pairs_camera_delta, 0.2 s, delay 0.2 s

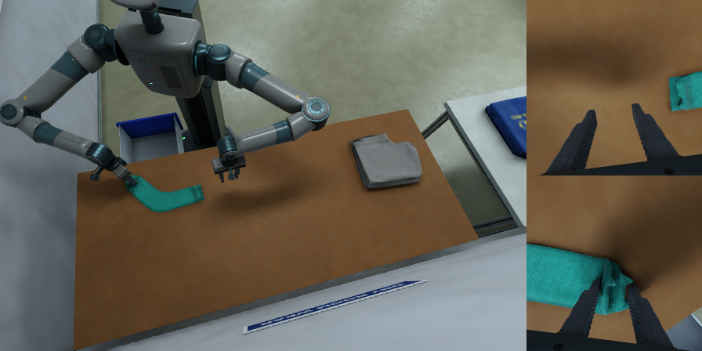R -639 25 1267, 3 43 90, -81 -52 28, 42. L -152 8 1174, -10 41 91, -94 26 -22, 54. Base. Camera 2034, 4 -39 -92

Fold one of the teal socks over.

R: position x=+4 y=+3 z=+1 rotation rx=+0.0 ry=+0.1 rz=+0.0 grip=-8 | L: position x=+0 y=+0 z=+0 | base forward=+0 left=+0 turn_left=+0.0
